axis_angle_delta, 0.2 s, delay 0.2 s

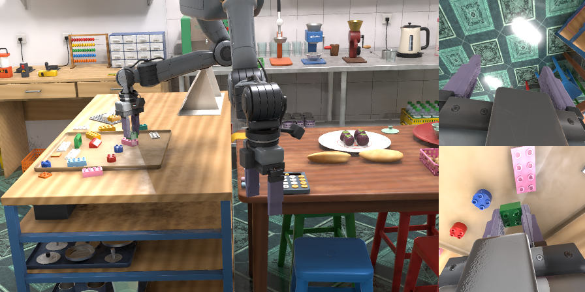R 245 -281 916, 1 1 -100, -90 -44 -1, 31. L 203 737 1044, 0 0 -100, 0 -100 0, 94. Base. Camera 683 1730 1527, -34 -88 -31, -93 37 -3

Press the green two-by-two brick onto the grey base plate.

right position: 0.5 -10.0 1.0; rotation: -1.00 0.06 -0.08 0.4; gripper: 0.0
left position: 0.0 0.0 0.0
base: 0.0 0.0 0.0
